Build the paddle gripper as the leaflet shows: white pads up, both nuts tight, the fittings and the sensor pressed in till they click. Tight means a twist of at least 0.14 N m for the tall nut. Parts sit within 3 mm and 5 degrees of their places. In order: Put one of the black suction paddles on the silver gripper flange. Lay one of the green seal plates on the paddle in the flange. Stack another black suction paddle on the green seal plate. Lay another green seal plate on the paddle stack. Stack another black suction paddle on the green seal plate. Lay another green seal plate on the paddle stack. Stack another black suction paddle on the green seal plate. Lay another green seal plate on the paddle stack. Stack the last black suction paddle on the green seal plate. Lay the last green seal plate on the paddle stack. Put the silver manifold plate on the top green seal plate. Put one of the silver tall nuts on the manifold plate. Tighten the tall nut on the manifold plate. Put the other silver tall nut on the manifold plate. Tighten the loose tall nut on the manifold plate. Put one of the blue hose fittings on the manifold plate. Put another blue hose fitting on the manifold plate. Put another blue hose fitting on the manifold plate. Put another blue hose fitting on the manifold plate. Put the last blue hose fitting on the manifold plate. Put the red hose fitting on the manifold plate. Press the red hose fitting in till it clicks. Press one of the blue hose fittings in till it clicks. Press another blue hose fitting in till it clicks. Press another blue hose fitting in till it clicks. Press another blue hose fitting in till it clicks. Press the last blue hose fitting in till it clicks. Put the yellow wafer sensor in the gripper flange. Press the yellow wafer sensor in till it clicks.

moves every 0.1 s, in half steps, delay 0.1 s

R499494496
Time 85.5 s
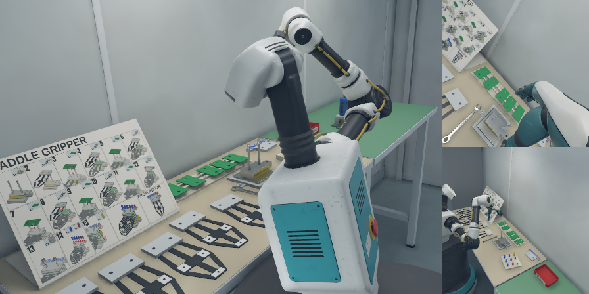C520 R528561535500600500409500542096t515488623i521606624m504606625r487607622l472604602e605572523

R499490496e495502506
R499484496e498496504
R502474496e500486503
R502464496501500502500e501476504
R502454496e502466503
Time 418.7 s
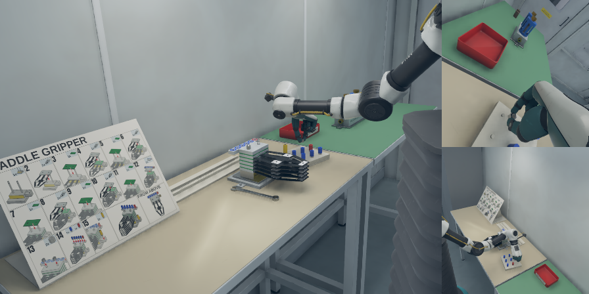C520 R571621604501600500573499569002t515535623i516559624m507545563r490543556l478542551e615572536

R464460470498424501500
R463464468497424500500
R463466468497424500500
R462468466500422500500
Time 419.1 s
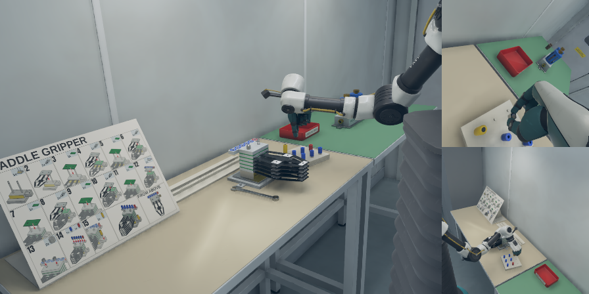C520 R564613598502600499530500595002t515535623i516559624m507545563r490543556l478542551e625576536

R462468464500424500500
R461470462498424501500
R459470463498424501500t502509497r499501499
R459472463498424501500
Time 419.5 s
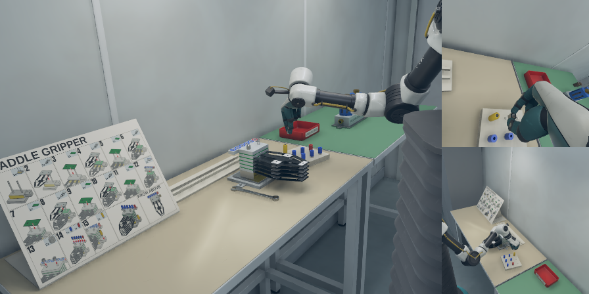C520 R556608591502600500479501598002t515535623i516559624m507545563r490543556l478542551e634576538

R459472463497424500500
R461474462497424500500
R460474461497424500500
R460474461498422501500
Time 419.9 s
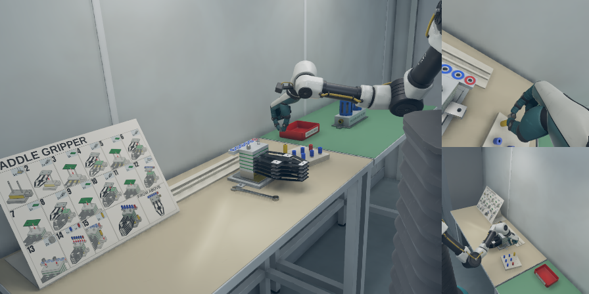C520 R548603585503600500434502575002t516535623i516559624m507545563r489543556l478542551e639573543

R460474461497424502500
R461474459497424502500
R462476461496424501500
R465478461498424501500
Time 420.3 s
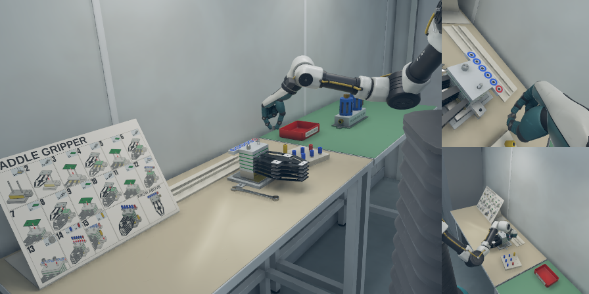C520 R541599577502600500405502532002t516535623i516559624m507545563r489543556l478542551e639568547

R465478461498424501500
R467480460498424501500
R469482463497424502500
R472486464498424501500
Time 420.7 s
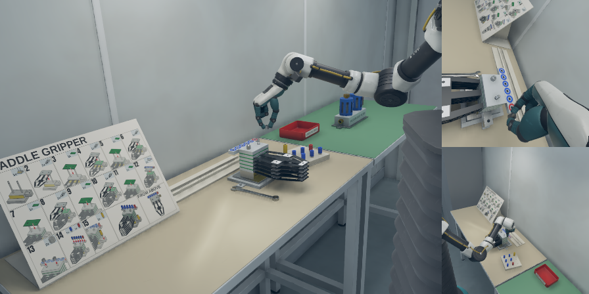C520 R534596570502600501402502481002t516535623i516559624m507545563r489543556l478542551e630566548

R473490465498424501500
R475496464498424501500
R480504467498430501500
R484510472500438503500
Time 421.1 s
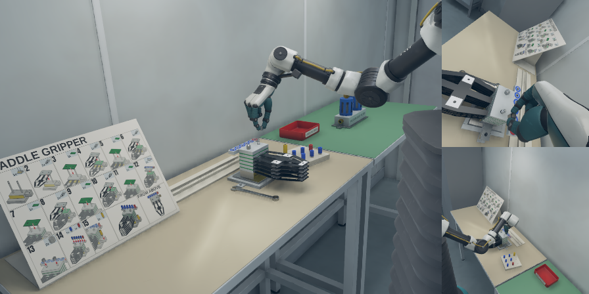C520 R529595563501600500424501436002t516535623i516559624m507545563r489543556l478542551e615564545

R490518480501458502500
R496522488500476500500
R502516493500490500500
hold
